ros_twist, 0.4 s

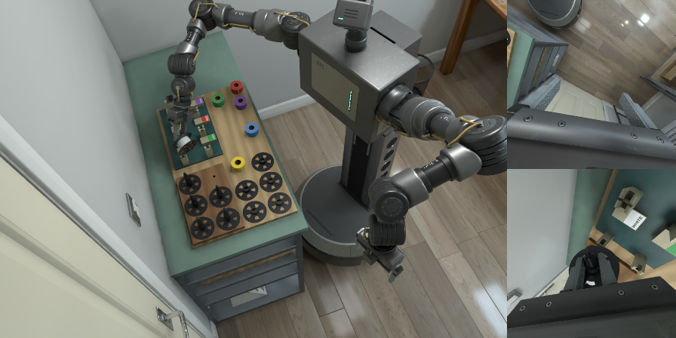R 580 -382 168, 52 30 -80, -78 -23 -58, 26. L 438 490 366, 0 0 -100, 0 100 0, 110. Base. Camera 834 691 1500, -24 -48 -84, -79 60 -12

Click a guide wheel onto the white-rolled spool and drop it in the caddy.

right_twist: {linear: {x: 0.008, y: -0.067, z: -0.004}, angular: {x: 0.42, y: 0.36, z: -0.50}}
right_gripper: {position: 0.014}
left_twist: {linear: {x: 0.000, y: 0.000, z: 0.000}, angular: {x: 0.00, y: 0.00, z: 0.00}}
left_gripper: {position: 0.110}
cmd_vel: {linear: {x: 0.000, y: 0.000}, angular: {z: 0.000}}
